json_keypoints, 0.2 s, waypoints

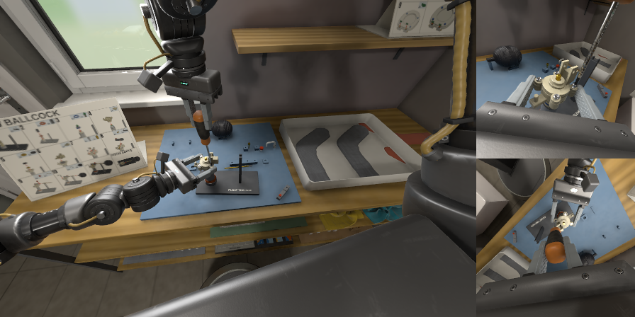R 464 -23 1154, 0 -1 -100, 61 80 -1, 28. L 488 -9 966, 46 -86 -22, -88 -47 0, 72. Base. Head -16 50. Camera 124 -21 1398, 62 -18 -76, -28 -96 0
{"right": {"points": [464.6, -21.9, 1274.3, 449.3, -42.6, 1154.6, 478.7, -4.0, 1154.0]}, "left": {"points": [433.1, 93.9, 991.9, 447.7, -31.1, 965.7, 528.8, 12.2, 965.5]}, "base": [0.0, 0.0, 0.000], "head": [-0.280, 0.865]}

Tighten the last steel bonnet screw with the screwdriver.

{"right": {"points": [464.3, -21.5, 1271.1, 455.7, -28.9, 1151.2, 472.6, -17.4, 1151.1]}, "left": {"points": [433.1, 93.8, 991.8, 452.3, -28.7, 965.5, 524.5, 10.0, 965.4]}}
